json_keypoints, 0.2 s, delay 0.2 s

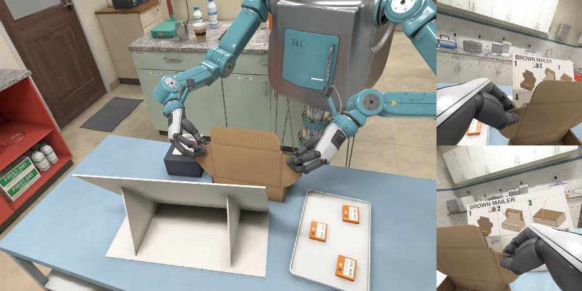R 626 -31 166, -23 75 -62, 96 29 0, 0, tips 15 38 124, 22 51 126, 4 53 124. L 522 198 167, 41 -67 -62, -85 -52 0, 0, tips 15 -36 125, 21 -50 125, 4 -51 126. Base. Camera 1012 478 676, -52 -59 -62, -69 72 -11
{"right": {"points": [653.0, -121.9, 240.2, 616.2, -34.3, 166.2, 635.4, -28.5, 166.2], "thumb": [15.4, 38.5, 123.9], "index": [21.6, 50.7, 125.6], "middle": [3.9, 53.1, 124.4]}, "left": {"points": [473.2, 278.4, 241.3, 513.7, 192.6, 167.2, 530.8, 203.0, 167.2], "thumb": [15.4, -36.3, 124.6], "index": [21.0, -49.7, 125.2], "middle": [4.3, -51.2, 125.6]}, "base": [0.0, 0.0, 0.000]}

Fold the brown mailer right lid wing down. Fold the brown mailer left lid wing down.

{"right": {"points": [643.3, -126.2, 238.8, 614.4, -34.7, 166.0, 634.1, -30.6, 166.1], "thumb": [17.2, 52.6, 118.7], "index": [20.0, 40.2, 120.7], "middle": [4.2, 49.3, 122.4]}, "left": {"points": [463.9, 273.8, 240.0, 512.4, 191.3, 167.0, 528.5, 203.1, 167.0], "thumb": [16.4, -51.8, 118.6], "index": [20.1, -39.8, 120.7], "middle": [4.5, -43.9, 122.4]}}
